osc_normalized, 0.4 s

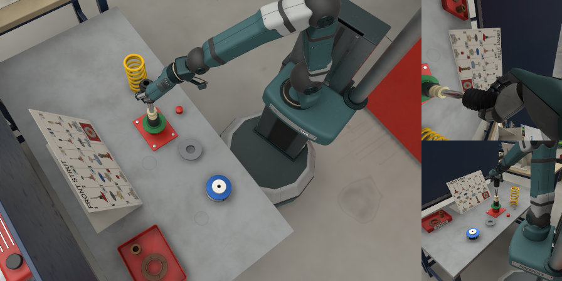R 447 -373 318, -2 -64 -77, 100 -3 0, 38, tips 15 17 125, 21 70 125, 4 70 125. Base. Camera 825 138 1372, -33 -21 -92, -64 77 6

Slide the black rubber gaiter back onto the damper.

[0.004, -0.002, -0.122, 0.000, 0.000, 0.000, 0.46, 0.000, 0.000, 0.000, 0.000, 0.000, 0.000, 0.000, 0.000, 0.000, 0.000, 0.000, 0.000]
